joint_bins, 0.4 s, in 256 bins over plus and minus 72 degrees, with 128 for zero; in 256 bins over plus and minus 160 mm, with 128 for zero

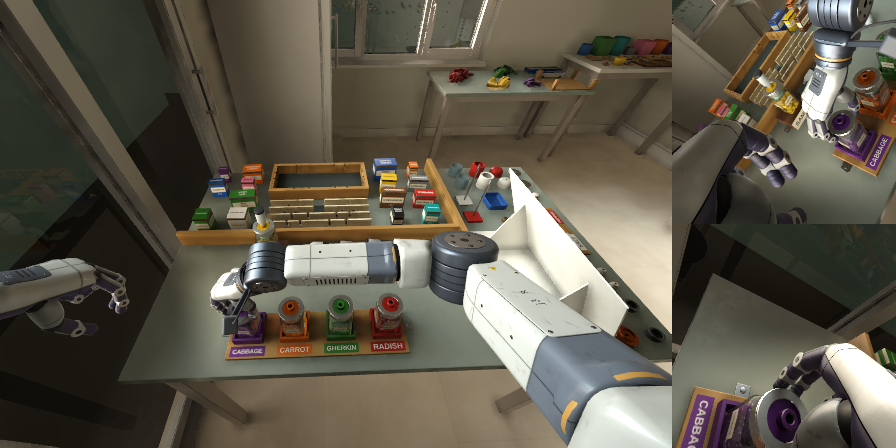R joints 64 2 -92 89 51 -53 23, 422 206 121, 0 -1 -100, 33 94 -1, 51, tips 15 13 125, 25 78 125, 6 80 125, -10 41 58, -22 41 52. L joints 69 115 -72 141 97 -46 -4, 331 349 303, 0 0 -100, -87 50 0, 26, tips 15 -26 124, 23 -67 125, 6 -67 125, -10 -40 66, -21 -39 60. Torso joints 866. Base. Camera 131 -3 699, 70 -3 -72, -4 -100 0

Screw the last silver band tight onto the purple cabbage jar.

114 116 133 130 85 82 198 97 128 129 128 128 127 127 128 127 127 127 130 127 128 128 128 128 128 128 128 128 128 128 69 128 128 128 128 128 128 128 128 128 128 128 128 128 128 128 128 128 128 128
